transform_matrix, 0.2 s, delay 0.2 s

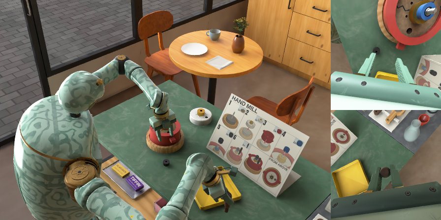R 579 -339 990, 54 -12 -83, -20 -98 1, 21. L 490 143 903, 13 -2 -99, 97 20 13, 50. Base. Camera 115 -1107 2034, 23 77 -60, 96 -29 0
right matrix: 0.818 -0.202 0.539 0.579 -0.165 -0.979 -0.116 -0.339 0.551 0.006 -0.834 0.990; gripper: 0.021
left matrix: -0.196 0.972 0.133 0.490 0.980 0.200 -0.018 0.143 -0.044 0.127 -0.991 0.903; gripper: 0.050
base: 0.000 0.000 0.000

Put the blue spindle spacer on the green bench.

right matrix: 0.818 -0.202 0.539 0.579 -0.165 -0.979 -0.117 -0.339 0.551 0.007 -0.834 0.990; gripper: 0.000
left matrix: 0.503 0.828 0.247 0.502 0.858 -0.513 -0.028 0.189 0.103 0.226 -0.969 0.929
